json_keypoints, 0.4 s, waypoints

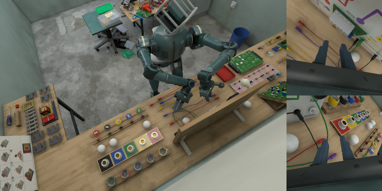R 551 -88 137, 64 -61 -47, -21 -73 65, 28. L 559 122 237, 27 31 -91, 69 -72 -4, 28. Base. Camera 939 -330 1145, -48 3 -88, 19 98 -8
{"right": {"points": [473.6, -14.7, 192.8, 555.7, -70.2, 120.9, 545.4, -105.1, 152.1]}, "left": {"points": [526.9, 85.7, 346.4, 575.5, 105.1, 235.8, 542.4, 139.7, 237.6]}, "base": [0.0, 0.0, 0.000]}

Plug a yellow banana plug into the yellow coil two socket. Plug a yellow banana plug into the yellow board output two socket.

{"right": {"points": [437.2, -53.4, 174.7, 509.1, -116.2, 98.0, 483.3, -151.4, 117.7]}, "left": {"points": [489.5, 124.1, 301.5, 531.7, 168.2, 195.4, 487.5, 186.5, 196.3]}}
